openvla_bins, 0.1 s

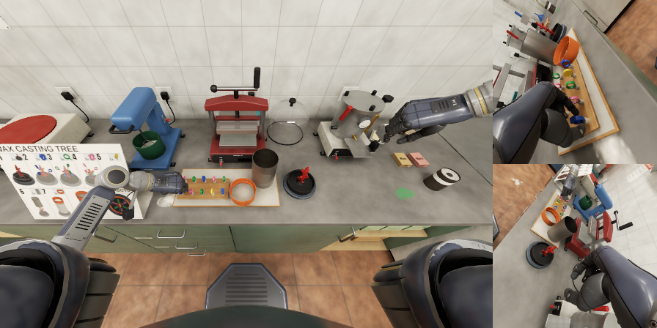R 411 -68 455, 5 40 92, -98 -16 12, 9, tips 15 30 124, 16 63 125, 6 44 74, -10 40 66, -22 39 60. L -267 110 662, 0 33 94, -99 13 -5, 9, tips 15 -29 124, 15 -63 125, 6 -44 74, -10 -40 66, -22 -39 59. Base. Head 0 53. Camera 641, 0 -61 -80

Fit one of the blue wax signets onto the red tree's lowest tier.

128 128 128 128 128 128 25 128 128 128 128 128 128 128 128 128 128 128 128 128 128 128 128 128 128 128 128 128 16 128 125 128 128 131 128 128 128 128 128 128 128 128 128 128 128 128 128 128 128
